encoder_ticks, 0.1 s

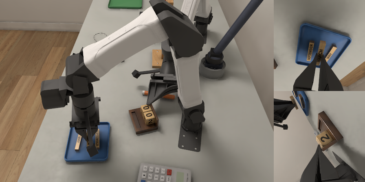R joints 76 36 108 -33 79 -80, 212 278 56, 3 93 -36, -26 -34 -90, 0. L joints -25 13 105 59 80 -94, 361 456 49, 12 -14 -98, 93 37 6, 11. Camera 126 815 654, 16 -69 -71, -97 -23 0
2915,2461,3277,1673,2947,1141,0,1760,2199,3244,2719,2954,980,11

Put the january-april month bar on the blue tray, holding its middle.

2915,2461,3277,1673,2947,1141,0,1760,2201,3244,2715,2954,978,8
